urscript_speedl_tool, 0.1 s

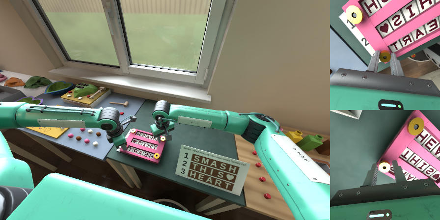R -11 531 333, 1 100 0, -89 0 -46, 36. L -217 533 294, 1 100 1, 50 0 -87, 26. Base. Camera 586, 0 69 73, 100 0 0

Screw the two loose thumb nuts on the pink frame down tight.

speedl(in_tool([-0.007, 0.001, 0.002, -0.03, -0.04, -2.17]), a=5) # right
rq_move(171) # right
speedl(in_tool([0.000, 0.000, 0.000, -0.02, 0.01, 2.18]), a=5) # left
rq_move(217) # left
set_base([0.000, 0.000, 0.00])
